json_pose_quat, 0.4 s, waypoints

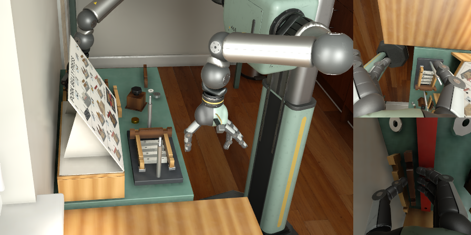R 619 -411 42, 19 -5 -98, -94 29 -20, 20, tips 0 -20 145, 23 18 147, 0 18 147, -23 18 147. L 414 308 223, 0 0 -100, 96 -27 0, 96, tips 0 58 145, 23 -102 129, 0 -56 147, -23 -102 129. Base. Camera 1033 1304 1078, -38 -74 -55, -91 42 6
{"right": {"position": [0.619, -0.411, 0.042], "rotation": [0.062, -0.592, 0.800, -0.077], "gripper": 0.020, "thumb": [0.000, -0.020, 0.145], "index": [0.023, 0.018, 0.147], "middle": [0.000, 0.018, 0.147], "ring": [-0.023, 0.018, 0.147]}, "left": {"position": [0.414, 0.308, 0.223], "rotation": [0.002, -0.796, -0.606, 0.001], "gripper": 0.096, "thumb": [0.000, 0.058, 0.145], "index": [0.023, -0.102, 0.129], "middle": [0.000, -0.056, 0.147], "ring": [-0.023, -0.102, 0.129]}, "base": [0.000, 0.000, 0.000]}

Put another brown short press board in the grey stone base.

{"right": {"position": [0.615, -0.409, 0.039], "rotation": [0.063, -0.589, 0.802, -0.074], "gripper": 0.019, "thumb": [0.000, -0.019, 0.145], "index": [0.023, 0.017, 0.146], "middle": [0.000, 0.017, 0.147], "ring": [-0.023, 0.017, 0.147]}, "left": {"position": [0.413, 0.308, 0.224], "gripper": 0.097, "thumb": [0.000, 0.059, 0.146], "index": [0.023, -0.103, 0.129], "ring": [-0.023, -0.103, 0.129]}}
